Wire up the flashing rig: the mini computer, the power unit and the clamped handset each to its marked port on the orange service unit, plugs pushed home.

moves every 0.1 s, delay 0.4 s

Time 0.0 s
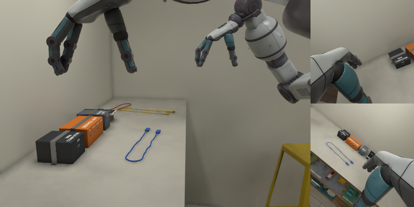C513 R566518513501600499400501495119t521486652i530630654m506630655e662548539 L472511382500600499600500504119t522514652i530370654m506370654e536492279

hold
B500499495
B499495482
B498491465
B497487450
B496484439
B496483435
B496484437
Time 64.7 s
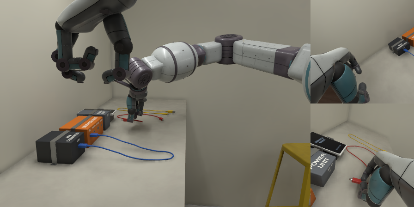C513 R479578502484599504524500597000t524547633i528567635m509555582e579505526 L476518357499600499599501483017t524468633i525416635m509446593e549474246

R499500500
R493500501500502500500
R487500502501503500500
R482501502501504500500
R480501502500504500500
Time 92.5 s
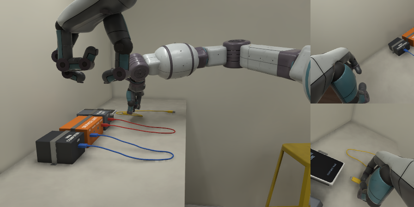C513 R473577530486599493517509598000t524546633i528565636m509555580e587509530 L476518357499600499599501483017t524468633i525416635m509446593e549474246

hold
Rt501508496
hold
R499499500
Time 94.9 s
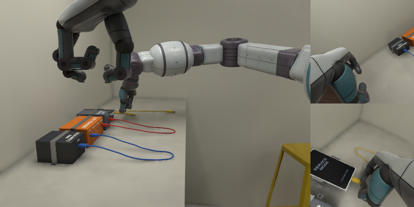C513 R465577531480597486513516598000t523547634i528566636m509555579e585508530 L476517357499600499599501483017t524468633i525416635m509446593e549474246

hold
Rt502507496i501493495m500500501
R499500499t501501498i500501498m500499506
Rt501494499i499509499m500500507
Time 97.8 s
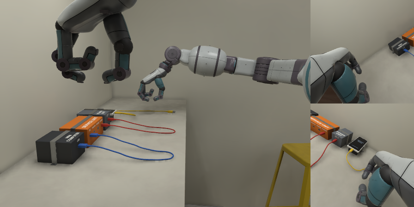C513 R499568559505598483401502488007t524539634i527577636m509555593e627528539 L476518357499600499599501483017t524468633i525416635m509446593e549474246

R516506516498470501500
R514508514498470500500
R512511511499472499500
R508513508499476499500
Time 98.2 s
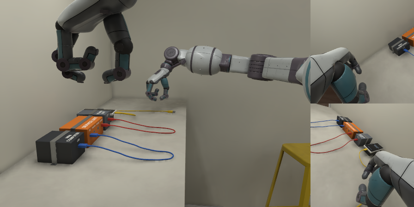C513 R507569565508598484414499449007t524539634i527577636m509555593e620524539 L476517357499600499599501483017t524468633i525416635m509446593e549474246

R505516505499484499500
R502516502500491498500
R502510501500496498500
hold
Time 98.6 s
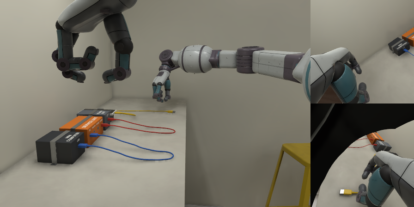C513 R513572572511599486444495417007t524539634i527577636m509555593e605516536 L476517357499600499599501483017t524468633i525416635m509446593e549474246

R500500500
hold
R500501500
R502505499
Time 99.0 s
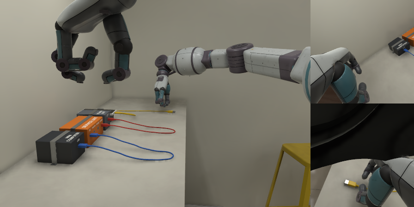C513 R515578573513598487458494409007t524539634i527577636m509555593e595514534 L476518357499600499599501483017t524468633i525416635m509446593e549474246

R503509499500499500500
R503512499
R501513499
R501512499
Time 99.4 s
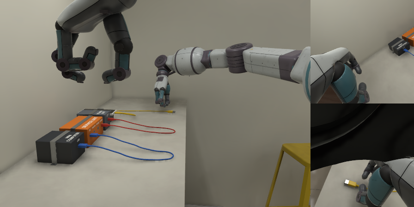C513 R515578573514598488458494409007t524539634i527577636m509555593e595514534 L476518356499600499599501483017t524468633i525416635m509446593e549474246

R500509500
R500506500
R500503500
hold
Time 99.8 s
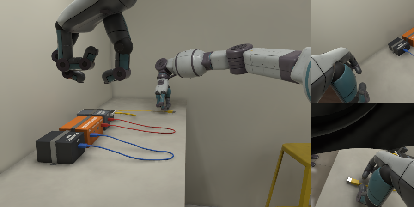C513 R516583573514598488459494409007t524539634i527577636m509555593e596516534 L476518357499600499599501483017t524468633i525416635m509446593e549474246

R500502500
hold
hold
Rt500504500i500496500
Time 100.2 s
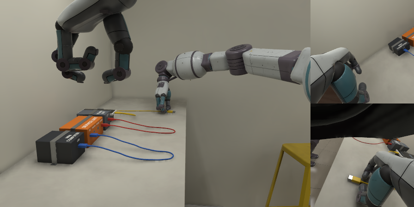C513 R516586573514598488459494409007t524539633i527577636m509555593e595516534 L476517356499600499599501483017t524468633i525416635m509446593e549474246

Rt500505500i501495500
Ri501495500
Rt500503501i501495500
Ri500495500
Rt500502501i500495500
Rt499503500i500495500
Rt499504500
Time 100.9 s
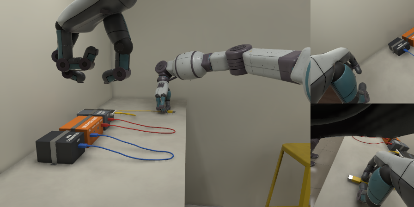C513 R516586573514598488459494409000t525543633i527573636m509555593e595516534 L476518357499600499599501483017t524468633i525416635m509446593e549474246

Rt500501500i500500499
Rt500502499i501496498m500500499
R500499500t501503498m500500497
R500494500i501495498m500499496
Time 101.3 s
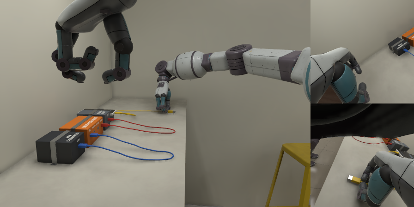C513 R516586573514598488459494409000t525545633i527567636m509555593e595516534 L476517356499600499599501483017t524468633i525416635m509446593e549474246

R500485498500503500500m500500496
R499475495500507500500m500500496
R498470489500514500500m500500496
R496470481500523500500m500500496
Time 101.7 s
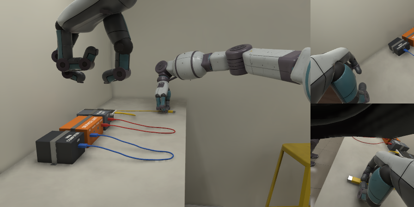C513 R516586573514598488459494409000t524546633i528566636m509555592e595516534 L476518357499600499599501483017t524468633i525416635m509446593e549474246

R495475473500529501500m500500496
R493482468500531501500e558534506
R492487466500531501500e550529502
R492490463499530502500m500500501
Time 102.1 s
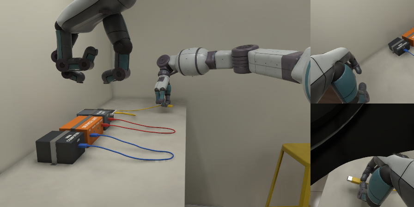C513 R515575569513598486445495417000t524546633i528566636m509554586e610518538 L476518356499600500599500483017t524468633i525416635m509446593e549474246

R492493461499531502500
R492494460499531502500m500500502
R491495459499530502500
R491497458500529502500e523506497
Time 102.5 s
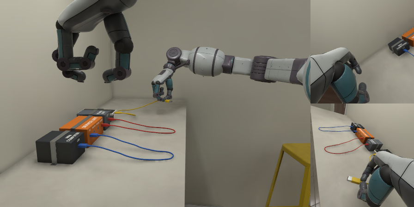C513 R511568555506598483414497449000t524546633i528566636m509554583e632531539 L476518357499600499599501483017t524468633i525416635m509446593e549474246

R490498458500529501500m500500501e515498499
R491499458500529501500e507496500
R490499458500529501500e495502500
R490500458500529501500e484501501
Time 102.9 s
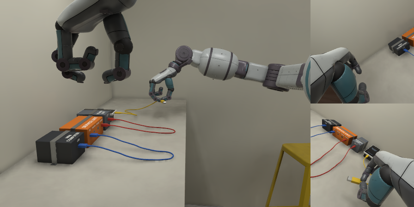C513 R508566540499598482401496488000t524546633i528566636m509554584e642537538 L476517357499600499599500483017t524468633i525416635m509446593e549474246

R489500459500529501500e474488503
R489502458500530500500
R488502457500530499500
R487503458500530499500
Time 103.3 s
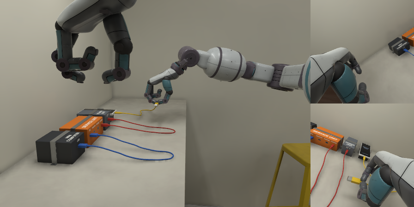C513 R503565522491598485405496532000t524546633i528565636m509554585e644537537 L476517356499600499599501483017t524468633i525416635m509446593e549474246

R486504459500530499500
R486505460501531499500
R486505461501531498500
R484507462501530498500e420461475
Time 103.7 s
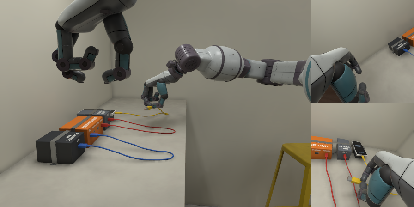C513 R498565505484598490429496570000t524546633i528565636m509554585e630529539 L476517357499600499599501483017t524468633i525416635m509446593e549474246

R482510465500530498500e421470468
R479513468500531497500
R477516473500529497500e431478460
R476520482501522498500t500505498i501495497m500500499e447476463
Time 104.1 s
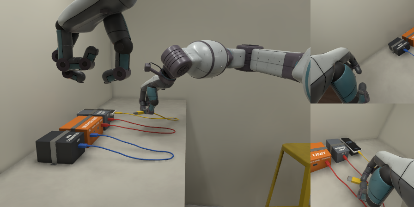C513 R492566488481598498468496595000t524546633i528565636m509554585e600512535 L476517357499600499599501483017t524468633i525416635m509446593e549474246

R478519491501514499500m500500498e463479470
R484513498500507499500t501506498i501494497m500501497e479489482
R491508501t501506497
R497505501m500501497
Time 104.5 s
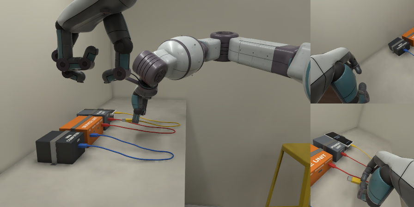C513 R483571474483598506512496599000t524546633i528565636m509554585e569501521 L476518357499600499599501483017t524468633i525416635m509446593e549474246

Rt501505498i501495497m500500497
Rt500503499i500496498
hold
hold
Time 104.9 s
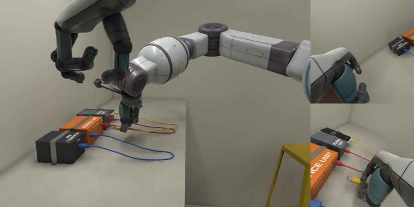C513 R475577472485598509525495597000t524546633i528565636m509555583e558495512 L476518356499600499599501483017t524468633i525416635m509446593e549474246

R494499502500501499500i501496498m500500501
R487499503
R482500502499502499500
R481500502499502498500
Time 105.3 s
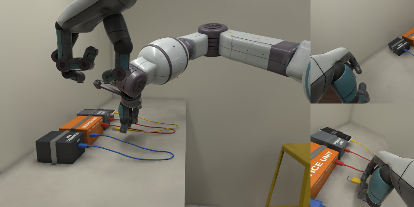C513 R475577472485598509525495597000t524546633i528565636m509555580e558496512 L476518356499600499599501483017t524468633i525416635m509446593e549474246

R482500503
R485500502
R490500502500501500500
R494500501
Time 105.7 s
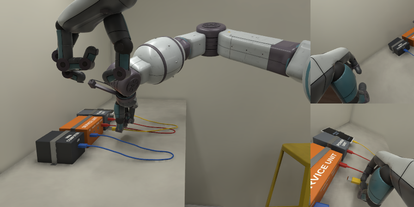C513 R471577473487599509527495596000t524546633i528565636m509555581e555495509 L476518357499600499599501483017t524468633i525416635m509446593e549474246

R497500500
hold
hold
hold
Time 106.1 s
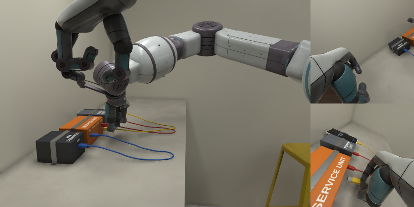C513 R464577474488599508528495596000t524546633i528565636m509555581e551494506 L476518357499600499599501483017t524468633i525416635m509446593e549474246

R498499501
R496499502
R496500501
R497501500
R498500501
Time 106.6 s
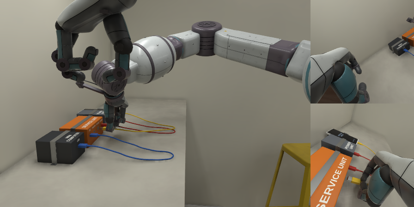C513 R464577474488599508528495596000t524546633i528565636m509555581e551494505 L476518357499600499599501483017t524468633i525416635m509446593e549474246

hold
R499499500
R498499499
R498500499501501500500
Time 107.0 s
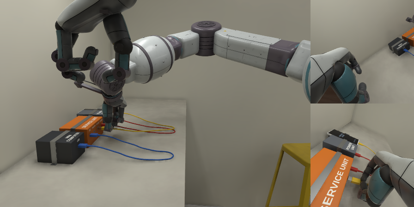C513 R462577475488599508529495596000t524546633i528565636m509555581e550494504 L476518357499600499599501483017t524468633i525416635m509446593e549474246

R498500499
R497500500501501499500
R495499500
R494499500500501500500t501505498
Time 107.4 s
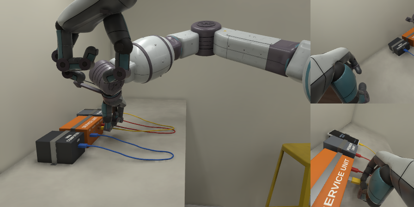C513 R461577475488599508529495596000t524546633i528565636m509555581e550494504 L476518357499600499599501483017t524468633i525416635m509446593e549474246

R493499500i501495497m500500499e497503498
R493500501t502506497i501494497
R493500501t502507497i501493496m500500498
R492500500t502508496
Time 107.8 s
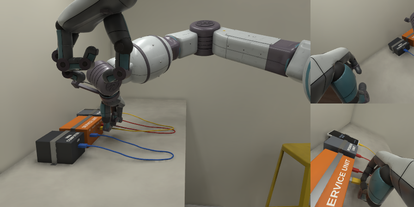C513 R460577475489599510530494595000t523546633i528565636m509555581e548494503 L476517357499600499599501483017t524468633i525416635m509446593e549474246

R490501500i502492495
hold
R495500500
R497499500
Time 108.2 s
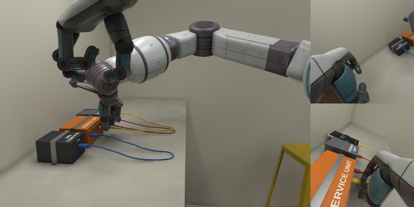C513 R459576475489599510531494595000t523547633i528565636m509555579e548495502 L476517357499600499599501483017t524468633i525416635m509446593e549474246

R499499500
hold
hold
hold
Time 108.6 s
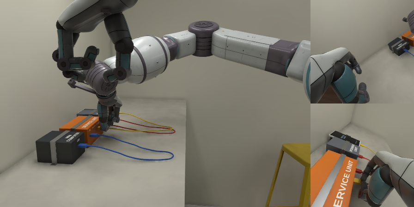C513 R458577475489599510531494595000t523547633i528566636m509555579e547495501 L476517357499600499599501483017t524468633i525416635m509446593e549474246

R499500500501500500500t502506496i501494496m500500501
R499500500502500500500t501497500i499504498m500499506
R499499498504500499500t501489500i498515500m500500507
R500499497506499499500t501486501i498518500m500498510
R502499497507499499500t500487502i497514501m500500509
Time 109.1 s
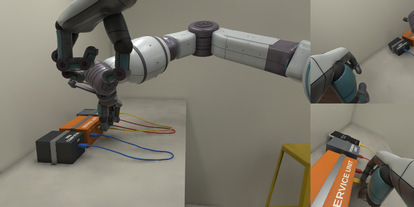C513 R458577475489599510531494595000t523547634i529565636m509555579e547495501 L476517357499600499599501483017t524468633i525416635m509446593e549474246

R504496498507500499500t500493500
R504488498t500498499i499502500
R506481499500498500500e507485502
R512474500496495501500e520477512
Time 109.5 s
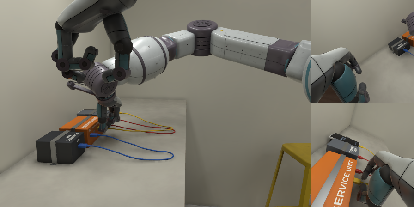C513 R458576475490598517530487595011t524536634i527581635m509554588e545494499 L476518356499600499599501483017t524468633i525416635m509446593e549474246

R520470500493492501500e530474519
R527472499491490501500e538476525
R531476499490489502500
R533479499490489502500
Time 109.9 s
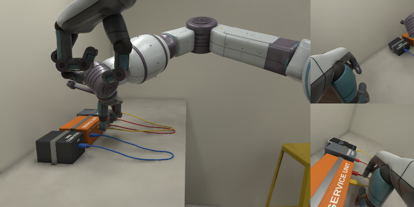C513 R460572474490597521529483594017t524532633i525584635m509554592e546490498 L476518356499600499599500483017t524468633i525416635m509446593e549474246

R534482499490489501500
R532483498491490501500
R529483498493492501500
R522486498496496500500
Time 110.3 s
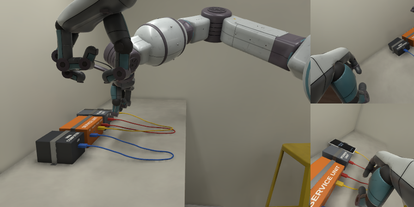C513 R473559473485599505513497599017t524532633i525584635m509554592e566482513 L476517356499600500599501483017t524468633i525416635m509446593e549474246

R514490498498498499500
R506495499
hold
hold
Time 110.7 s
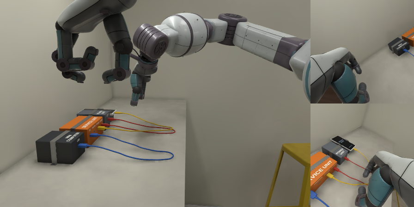C513 R485552472482598492500508600017t524532633i525584635m509554592e580485522 L476518357499600500599501483017t524468633i525416635m509446593e549474246

hold
hold
hold
hold
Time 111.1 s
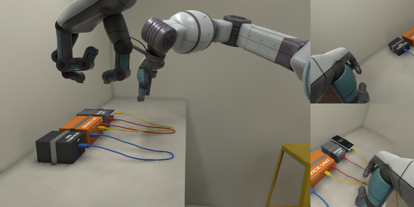C513 R489549471483598490498510600017t524532633i525584635m509554592e583486524 L476518356499600500599501483017t524468633i525416635m509446593e549474246

hold
hold
hold
hold
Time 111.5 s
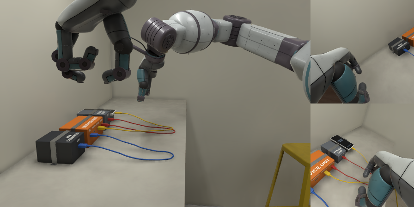C513 R489549471483598490498510600017t524532633i525584635m509554592e583486524 L476518357499600499599501483017t524468633i525416635m509446593e549474246

hold
hold
hold
hold
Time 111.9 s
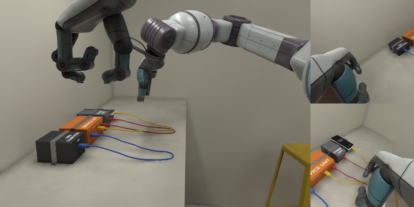C513 R489549471483598490498510600017t524532633i525584635m509554592e583486524 L476518357499600499599501483017t524468633i525416635m509446593e549474246

done
